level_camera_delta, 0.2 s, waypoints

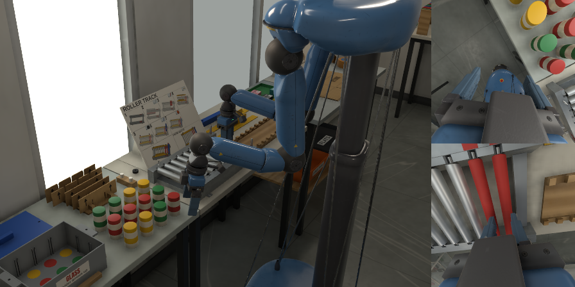R 66 989 1899, 0 100 -1, 56 0 83, 33. L -71 933 1334, -17 99 -4, -21 0 98, 94. Base. Camera 1081, 1 47 88, 100 -2 0

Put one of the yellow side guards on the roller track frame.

R499500500500500500501 L499500500 B506497535
